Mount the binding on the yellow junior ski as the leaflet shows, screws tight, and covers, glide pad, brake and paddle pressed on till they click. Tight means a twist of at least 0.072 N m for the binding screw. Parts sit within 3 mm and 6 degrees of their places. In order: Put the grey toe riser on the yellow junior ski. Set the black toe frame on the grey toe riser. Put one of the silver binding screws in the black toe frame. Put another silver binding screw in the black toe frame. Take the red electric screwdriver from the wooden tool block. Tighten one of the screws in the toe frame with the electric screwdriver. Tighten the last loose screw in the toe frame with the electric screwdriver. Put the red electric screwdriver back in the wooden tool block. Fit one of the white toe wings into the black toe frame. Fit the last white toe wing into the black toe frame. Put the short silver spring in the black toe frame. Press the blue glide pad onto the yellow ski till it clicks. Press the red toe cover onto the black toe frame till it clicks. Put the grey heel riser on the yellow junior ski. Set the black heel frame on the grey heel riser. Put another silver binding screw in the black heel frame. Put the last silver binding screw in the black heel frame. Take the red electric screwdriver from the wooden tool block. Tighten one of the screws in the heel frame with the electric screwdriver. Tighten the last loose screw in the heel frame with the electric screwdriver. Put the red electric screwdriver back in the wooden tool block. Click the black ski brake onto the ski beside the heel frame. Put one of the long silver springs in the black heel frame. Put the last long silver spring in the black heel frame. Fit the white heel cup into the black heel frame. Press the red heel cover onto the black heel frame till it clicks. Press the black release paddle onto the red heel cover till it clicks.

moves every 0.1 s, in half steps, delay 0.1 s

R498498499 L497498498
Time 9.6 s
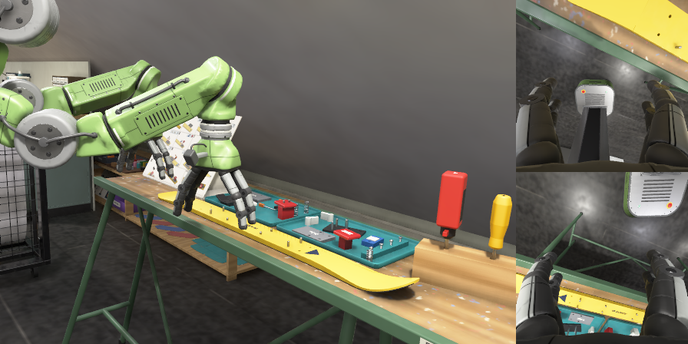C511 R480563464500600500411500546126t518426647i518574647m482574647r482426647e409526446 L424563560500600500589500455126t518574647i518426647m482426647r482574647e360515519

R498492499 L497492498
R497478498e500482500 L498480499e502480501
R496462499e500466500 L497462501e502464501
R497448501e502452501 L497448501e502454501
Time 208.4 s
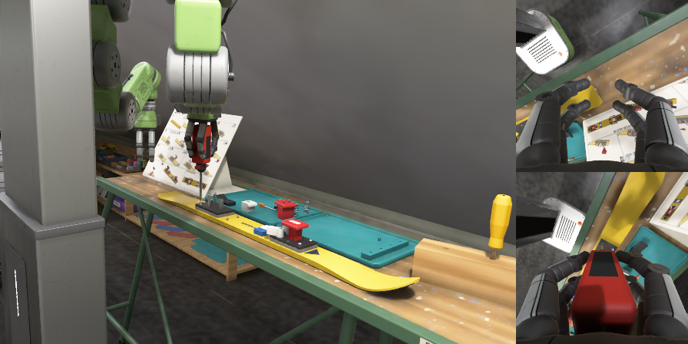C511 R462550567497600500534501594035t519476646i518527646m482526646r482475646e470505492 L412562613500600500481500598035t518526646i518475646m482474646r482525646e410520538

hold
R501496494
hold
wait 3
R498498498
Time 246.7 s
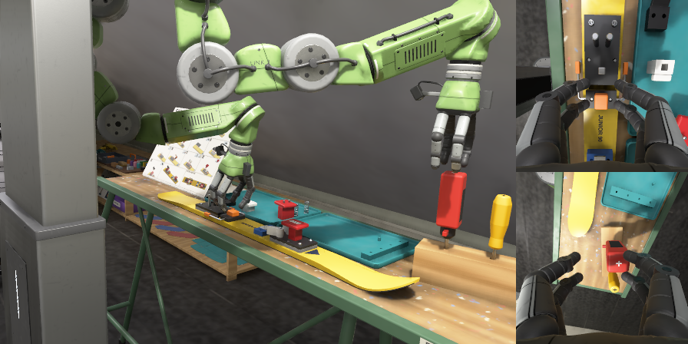C511 R591532461498600500556501583061t518462646i518539646m482539646r482461646e519490452 L484580549485597519576499565034t518525647i518475647m482473647r482527647e417526524

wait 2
Lt500503501i500497501m500498501r500502501
L498498500t500515503i500486503m500486503r500514503
Lt500529503i500468503m500469503r500531503
Lt500542500i500458500m500458500r500541500
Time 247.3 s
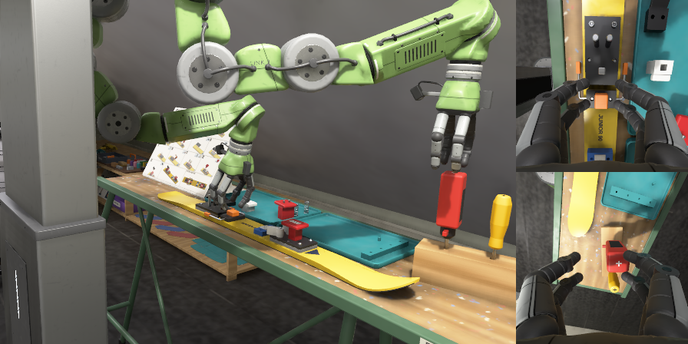C511 R591532461498600500556501583061t518462646i518539646m482539646r482461646e519490452 L484580549485597519576499565042t518529648i518471648m482472648r482529648e417526524

Lt500532498i500464497m500464497r500535497
Lt500519496r500521496
Lt500508497
hold
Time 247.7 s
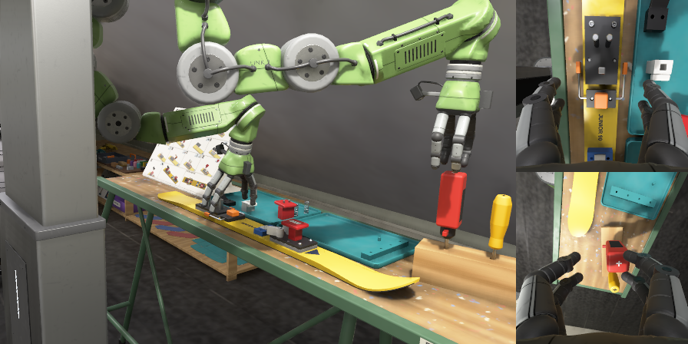C511 R591532461498600500556501583061t518462646i518539646m482539646r482461646e519490452 L484580549485597519576499565126t518570648i518429648m482429648r482571648e417526524

Lm500499499
hold
L502492502t500490500i500505499m500505499r500495499
L511480506498502500500t500487500i500511500m500511500r500489500
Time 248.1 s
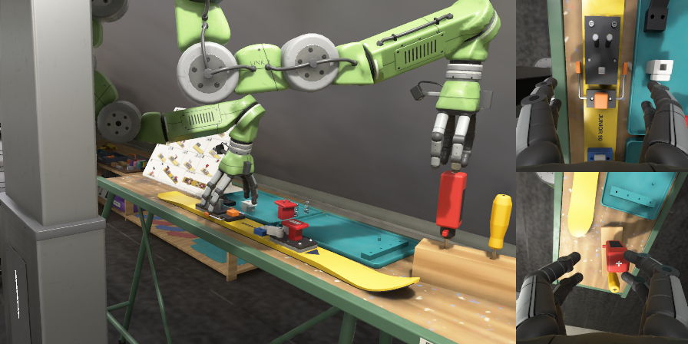C511 R591532461498600500556501583061t518462646i518539646m482539646r482461646e519490452 L484580549485597519576499565126t518574646i518426647m482426647r482573647e417526524

L534472515496506497500t500488500i500511500m500512500r500489500
L561472524493512495500t500492500i500511500m500511500r500489500
L585478532491518494500t500494500i500511500m500511500r500489500
L602488540489522492500t500495500i500510500m500511500r500490500
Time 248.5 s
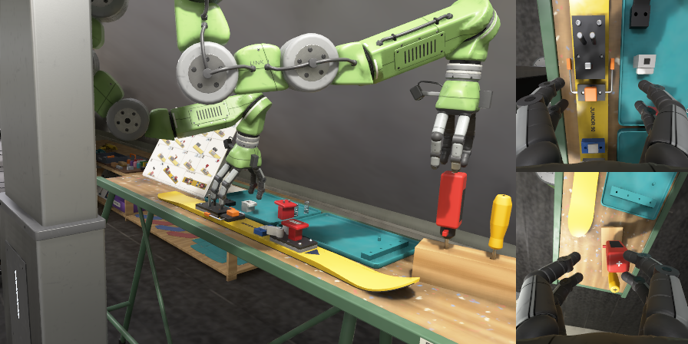C511 R591532461498600500556501583061t518462646i518539646m482539646r482461646e519490452 L491575552487598517579500561105t518560647i518439647m482439647r482561647e424524526

L614494544488524490500t500495500i500511500m500511500r500489500
L616498544488524490500t500494500i500511499m500511498r500489499
L614496544488524490500t500493499i500511495m500511493r500489495
L608496541488522490500t500492500i500511490m500512489r500489490
